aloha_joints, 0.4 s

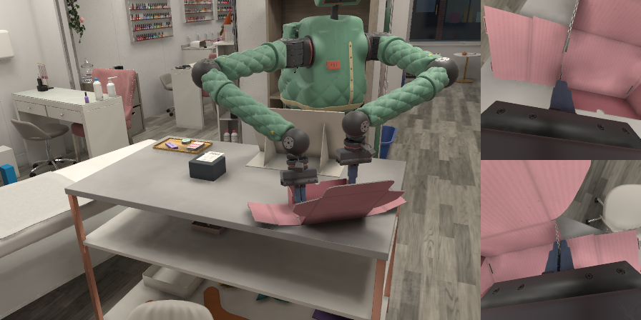R joints 90 61 -109 90 76 -56 41, 869 -509 67, 31 -3 -95, -10 -100 0, 2. L joints 85 -3 -101 71 88 -78 69, 789 -285 86, 0 0 -100, -10 -100 0, 0. Torso joints 726. Base. Camera 1911 -952 671, -91 22 -36, 25 97 -4
[1.490, -0.049, -1.761, 1.231, 1.543, -1.362, 1.196, 0.00, 1.564, 1.058, -1.904, 1.572, 1.335, -0.974, 0.715, 0.02, 0.726, 0.000, 0.000, 0.000]

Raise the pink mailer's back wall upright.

[1.483, -0.050, -1.764, 1.228, 1.544, -1.359, 1.194, 0.00, 1.498, 1.161, -1.894, 1.745, 0.870, -0.767, 1.052, 0.00, 0.726, 0.000, 0.000, 0.000]
